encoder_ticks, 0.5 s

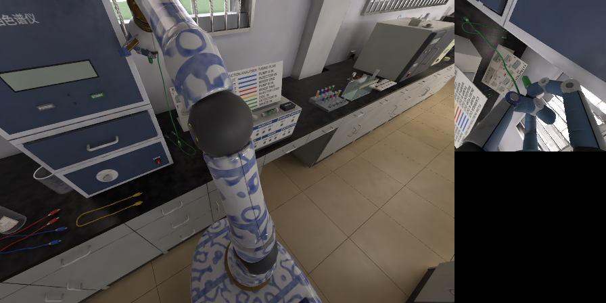R joints -16 15 -18 55 8 63 -3, 656 36 578, 74 4 -67, 67 4 74, 13, tips 0 28 100, 8 -1 127, -5 4 127. Torso joints 545. Base. Head -30 47. Camera 9 111 749, 59 -34 -73, -50 -87 0
1871,2223,1844,2669,2135,2766,2009,13,0,28,100,8,-1,127,-5,4,127,545,0,0,2048,1706,2583

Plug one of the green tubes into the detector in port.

1902,2183,1823,2645,2119,2973,2027,13,0,28,103,-7,0,115,8,1,116,545,0,0,2048,1705,2583
